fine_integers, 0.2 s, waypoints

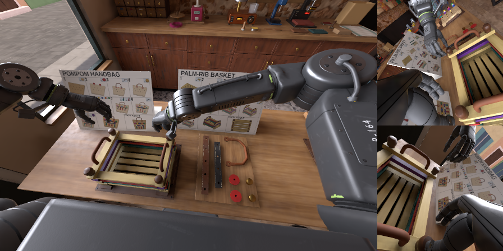R 390 132 163, 0 0 -100, 37 93 0, 36, tips 13 14 105, 17 63 105, 3 64 105, -11 60 103, -23 63 92. L 383 363 212, 0 0 -100, -36 93 0, 38, tips 12 -14 105, 18 -65 105, 4 -65 105, -11 -65 102, -24 -66 92. Base. Camera 126 9 572, 59 6 -80, 10 -99 0
38976,13228,16306,-5917,-30807,-29,3637,1272,1442,10480,1738,6281,10517,282,6398,10545,-1069,5982,10260,-2327,6302,9183,38325,36308,21244,-5740,30886,-29,3815,1231,-1392,10481,1764,-6474,10536,357,-6460,10514,-1090,-6506,10205,-2365,-6639,9173,0,0,0

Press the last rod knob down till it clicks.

39411,13918,15663,-5925,-30816,-56,3831,1281,1313,10477,1735,6390,10513,285,6482,10541,-1068,6466,10258,-2323,6602,9173,38355,36345,21230,-5737,30889,-37,3829,1243,-1379,10481,1761,-6479,10534,360,-6465,10510,-1088,-6516,10205,-2361,-6656,9172,-6,22,0
